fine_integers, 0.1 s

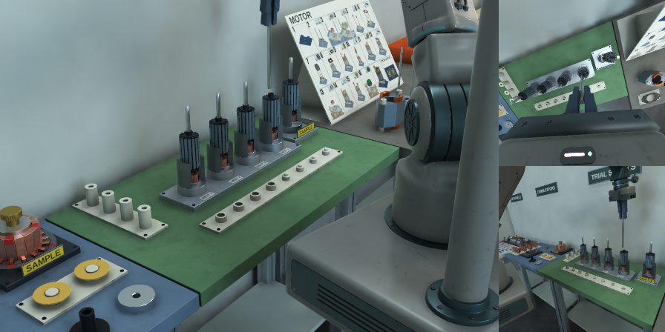R 639 -174 1095, 11 -1 -99, -5 -100 0, 8. Camera -407 765 1407, 69 -58 -43, -65 -76 -1
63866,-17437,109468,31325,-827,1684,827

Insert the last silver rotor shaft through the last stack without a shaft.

63850,-17964,109227,31292,-828,1706,28
